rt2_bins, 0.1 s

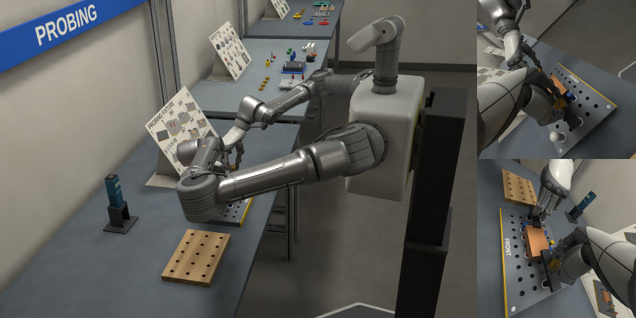R 594 -112 99, 0 0 -100, 55 84 0, 20, tips 15 31 134, 26 64 134, 7 69 135, -11 46 61. L 571 64 99, 0 -1 -100, 5 100 -1, 18, tips 16 -32 134, 26 -70 136, 5 -64 134, -11 -45 61. Base. Camera -111 1297 1000, 38 -79 -48, -91 -41 -5

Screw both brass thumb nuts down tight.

0 128 128 128 128 128 128 206 128 128 128 128 128 128 128 128 128 128 128 128 128 128 128 128 128 128 209 128 128 128 128 128 128 128 127 128 128 128 128 128 128 128
